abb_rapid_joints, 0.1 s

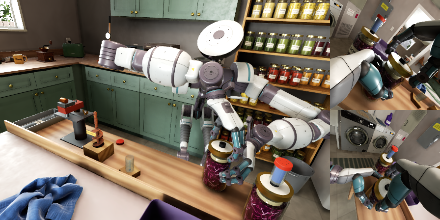R joints -31 138 78 116 78 -63 55, 716 -33 178, 0 0 -100, 91 41 0, 96, tips 21 -2 153, 30 115 154, 6 114 154. L joints 104 52 -82 125 11 -33 144, 718 -35 96, 16 -93 -32, -99 -16 -1, 86, tips 20 -5 153, 28 -112 155, 5 -112 155. Torso joints 285. Camera 1233 -228 532, -91 -4 -41, -7 100 7
T_ROB_R: MoveAbsJ [-30.6,137.7,78.4,116.3,77.9,-63.1,55.4], vmax, fine, tool0;
T_ROB_R: g_MoveTo 96.1;
T_ROB_R: Set_thumb [20.9,-1.7,153.2];
T_ROB_R: Set_index [29.9,115.1,154.4];
T_ROB_R: Set_middle [5.7,114.5,154.1];
T_ROB_L: MoveAbsJ [103.7,52.3,-81.5,125.3,10.9,-33.0,144.5], vmax, fine, tool0;
T_ROB_L: g_MoveTo 86.4;
T_ROB_L: Set_thumb [19.8,-5.1,153.2];
T_ROB_L: Set_index [28.4,-111.6,154.6];
T_ROB_L: Set_middle [4.5,-112.1,154.9];
Set_torso [285.5];

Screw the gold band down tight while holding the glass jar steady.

T_ROB_R: MoveAbsJ [-32.5,135.3,79.8,113.2,89.2,-55.0,29.1], vmax, fine, tool0;
T_ROB_R: g_MoveTo 102.0;
T_ROB_R: Set_thumb [21.2,-3.1,153.2];
T_ROB_R: Set_index [29.9,118.9,154.3];
T_ROB_R: Set_middle [5.7,119.1,154.1];
T_ROB_L: MoveAbsJ [104.1,52.4,-81.6,125.4,11.4,-33.1,144.3], vmax, fine, tool0;
T_ROB_L: g_MoveTo 71.8;
T_ROB_L: Set_thumb [27.0,-45.9,148.2];
T_ROB_L: Set_index [29.0,-85.2,152.8];
T_ROB_L: Set_middle [5.7,-97.6,152.7];
